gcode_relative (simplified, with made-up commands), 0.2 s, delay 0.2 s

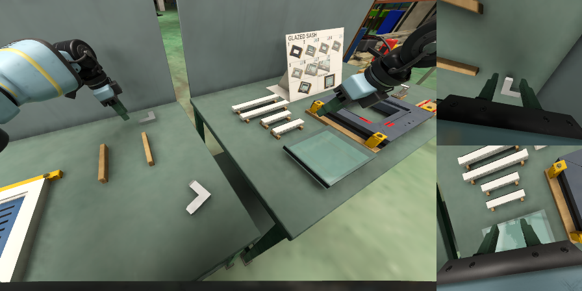R 580 -327 163, 40 14 -91, 35 -93 1, 46. L 694 368 73, 9 -15 -98, 86 50 0, 46. Base. Head 0 47. Camera 212 0 404, 68 0 -73, 0 -100 0

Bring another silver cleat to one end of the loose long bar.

T2 G91 G1 X5.2 Y-7.0 Z0.0 A-1.2 B-0.8 C-0.4 S45.8
